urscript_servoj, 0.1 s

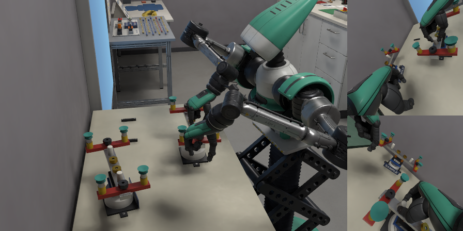R joints 132 10 -97 112 80 -84 104, 411 98 171, 5 2 -100, 100 0 5, 3, tips 21 35 124, 16 60 125, 7 45 63, -10 43 56, -22 42 50. L joints 92 81 -59 106 109 -78 -23, 477 312 195, 0 0 -100, -65 76 0, 29, tips 16 -16 124, 15 -77 125, 6 -44 74, -10 -40 66, -21 -39 59. Torso joints 199. Base. Camera 787 1196 786, -23 -87 -44, -96 27 -3
servoj([2.3093, 0.1815, -1.6956, 1.9632, 1.3884, -1.4730, 1.8069]) # right
rq_move(248) # right
set_thumb([0.021, 0.035, 0.124]) # right
set_index([0.016, 0.060, 0.125]) # right
set_middle([0.007, 0.045, 0.063]) # right
set_ring([-0.010, 0.043, 0.056]) # right
set_little([-0.022, 0.042, 0.050]) # right
servoj([1.6002, 1.4116, -1.0367, 1.8499, 1.9083, -1.3545, -0.3948]) # left
rq_move(177) # left
set_thumb([0.016, -0.016, 0.124]) # left
set_index([0.015, -0.077, 0.125]) # left
set_middle([0.006, -0.044, 0.074]) # left
set_ring([-0.010, -0.040, 0.066]) # left
set_little([-0.021, -0.039, 0.059]) # left
set_torso([0.199])
set_base([0.000, 0.000, 0.0000])

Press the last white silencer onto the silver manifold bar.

servoj([2.3037, 0.1907, -1.7017, 1.9742, 1.3846, -1.4683, 1.8091]) # right
rq_move(255) # right
set_thumb([0.020, 0.066, 0.108]) # right
set_index([0.023, 0.026, 0.108]) # right
set_ring([-0.011, 0.043, 0.056]) # right
servoj([1.6008, 1.4099, -1.0366, 1.8488, 1.9075, -1.3554, -0.3942]) # left
set_thumb([0.015, -0.016, 0.124]) # left
set_index([0.015, -0.078, 0.125]) # left
set_ring([-0.010, -0.040, 0.065]) # left
set_base([0.000, 0.000, 0.0001])
